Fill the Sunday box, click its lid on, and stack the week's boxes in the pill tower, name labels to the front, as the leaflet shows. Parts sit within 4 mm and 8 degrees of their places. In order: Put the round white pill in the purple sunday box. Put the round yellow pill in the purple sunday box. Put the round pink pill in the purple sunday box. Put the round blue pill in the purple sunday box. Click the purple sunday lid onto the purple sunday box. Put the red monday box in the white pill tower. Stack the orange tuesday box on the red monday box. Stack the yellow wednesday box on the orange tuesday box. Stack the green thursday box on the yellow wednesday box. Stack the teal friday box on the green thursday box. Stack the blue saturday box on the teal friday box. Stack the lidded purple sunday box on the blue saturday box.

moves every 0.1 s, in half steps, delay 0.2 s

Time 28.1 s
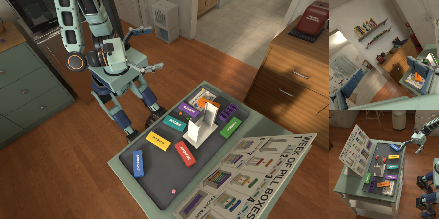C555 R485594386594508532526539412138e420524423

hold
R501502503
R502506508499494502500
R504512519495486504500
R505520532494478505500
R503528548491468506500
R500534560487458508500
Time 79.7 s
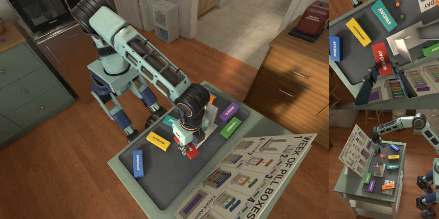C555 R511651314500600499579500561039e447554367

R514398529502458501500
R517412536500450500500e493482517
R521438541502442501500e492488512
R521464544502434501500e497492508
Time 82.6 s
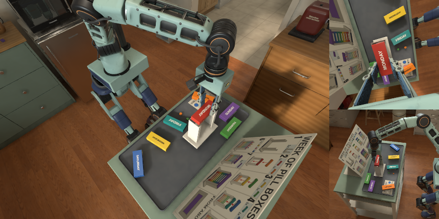C555 R529632343500600500428500569039e447548373

R500508500
R500508500
R502508501
hold
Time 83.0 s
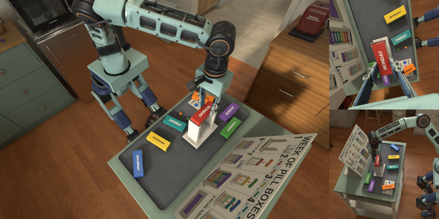C555 R529633343500600500428500569039e447549372

hold
hold
R501510503
R501524503
R502546501
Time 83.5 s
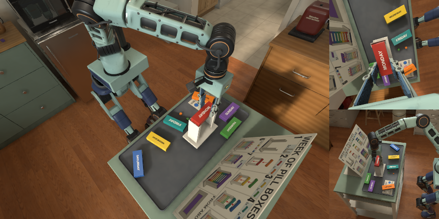C555 R529634343500600499428500569039e447549372

R503564499
R502572501
R500574500
R500574500
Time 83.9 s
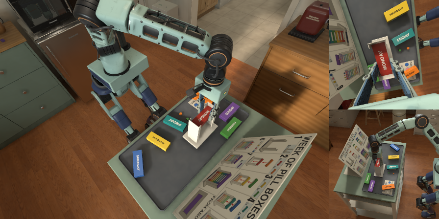C555 R529644343500600500428500569039e448552370

R500574500
R500566500
R500552500
R500534500e503516488
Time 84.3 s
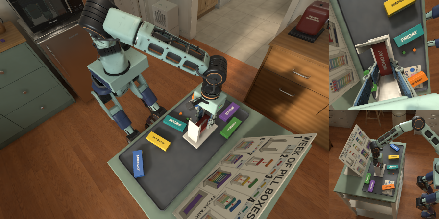C555 R529660343500600500428500569039e451557366

R500518500
R500506500
hold
hold
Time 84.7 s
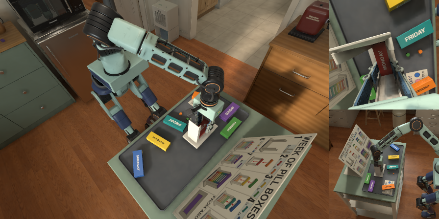C555 R529667343501600500428501569039e452560364

R500500500
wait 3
R500500500500500500514
hold
hold
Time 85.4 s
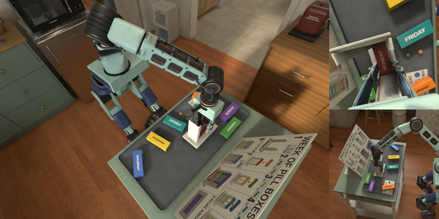C555 R529667343500600500428500569039e452560364

hold
R500496500
R500486500
R500464500
